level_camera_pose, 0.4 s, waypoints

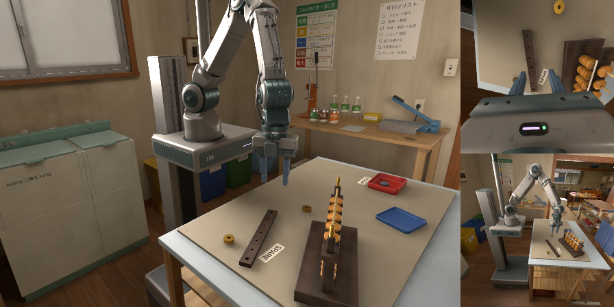R 108 317 684, 0 100 0, 92 0 -39, 46. Base. Camera 489, -1 33 94, 100 4 0
R527579421500600500592500461046 B500500500

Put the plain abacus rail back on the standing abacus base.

R522589427500600500592500461046
